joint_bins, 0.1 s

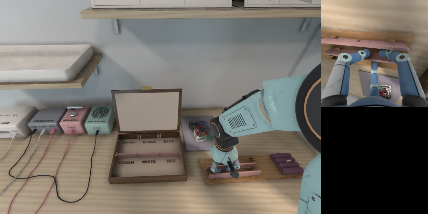R joints 7 10 123 -18 36 -48, 360 -99 818, -1 -21 -98, 55 81 -18, 27, tips 0 -22 147, 18 11 146, -19 10 147. Torso joints 146. Base. Head -8 39. Camera 68 198 1407, 76 -11 -64, -14 -99 0

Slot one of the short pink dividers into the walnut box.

128 128 128 128 128 128 44 128 130 128 126 127 128 130 127 128 128 128 128 128 128 128
